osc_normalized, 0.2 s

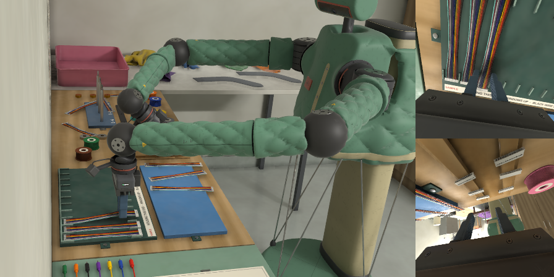R 679 24 847, -76 10 -64, -13 -99 0, 48. L 912 441 816, 0 0 -100, 0 -100 0, 26. Base. Camera 1077 1688 1545, -28 -89 -37, -96 26 9

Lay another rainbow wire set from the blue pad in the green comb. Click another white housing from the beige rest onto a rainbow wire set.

[0.000, 0.000, 0.000, 0.000, 0.000, 0.000, 0.13, -0.001, 0.003, -0.025, -0.004, -0.064, 0.014, 1.00, 0.000, 0.000, 0.000]
